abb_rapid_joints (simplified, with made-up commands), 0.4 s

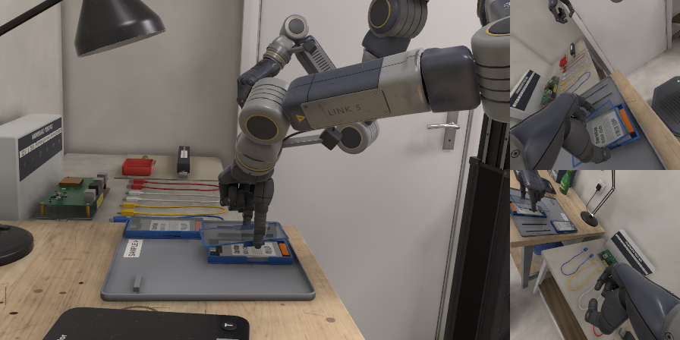R joints 70 24 -30 120 49 -111 -34, 369 -326 1082, 0 0 -100, 91 42 0, 8, tips 18 30 106, 18 63 108, 7 43 74, -10 40 66, -21 39 60. L joints 54 69 -106 86 105 -52 -65, 442 138 950, 0 -2 -100, -6 100 -2, 49, tips 15 -2 124, 15 -88 125, 7 -45 63, -10 -43 56, -22 -41 51. Torso joints 712. Base. Camera 578 915 1224, -17 -96 -22, -99 16 6
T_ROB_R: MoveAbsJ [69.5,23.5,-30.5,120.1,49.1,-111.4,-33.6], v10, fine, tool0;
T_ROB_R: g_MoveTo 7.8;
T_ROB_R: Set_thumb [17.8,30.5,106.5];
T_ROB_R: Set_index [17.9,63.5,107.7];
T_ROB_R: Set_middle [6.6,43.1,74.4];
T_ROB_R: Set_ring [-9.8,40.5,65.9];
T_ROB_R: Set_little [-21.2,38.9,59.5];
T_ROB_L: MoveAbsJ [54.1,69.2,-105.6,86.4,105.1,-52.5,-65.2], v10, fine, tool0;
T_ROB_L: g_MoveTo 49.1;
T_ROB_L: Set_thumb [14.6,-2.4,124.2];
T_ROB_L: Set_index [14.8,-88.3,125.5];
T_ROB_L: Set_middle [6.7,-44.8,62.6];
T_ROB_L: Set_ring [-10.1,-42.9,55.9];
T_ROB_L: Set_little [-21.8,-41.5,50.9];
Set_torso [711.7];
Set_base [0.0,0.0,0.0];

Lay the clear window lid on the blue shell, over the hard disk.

T_ROB_R: MoveAbsJ [69.5,23.5,-30.4,120.2,49.1,-111.5,-33.6], v10, fine, tool0;
T_ROB_R: g_MoveTo 8.4;
T_ROB_R: Set_thumb [17.8,30.4,106.4];
T_ROB_R: Set_index [17.8,63.2,107.9];
T_ROB_R: Set_middle [6.6,43.2,73.7];
T_ROB_R: Set_little [-20.9,38.9,59.6];
T_ROB_L: MoveAbsJ [51.7,69.0,-104.7,83.8,107.7,-56.8,-72.4], v30, fine, tool0;
T_ROB_L: g_MoveTo 34.0;
T_ROB_L: Set_thumb [16.2,-24.5,124.0];
T_ROB_L: Set_index [16.4,-68.6,124.4];
T_ROB_L: Set_ring [-10.2,-43.1,55.8];
T_ROB_L: Set_little [-21.4,-41.5,50.8];
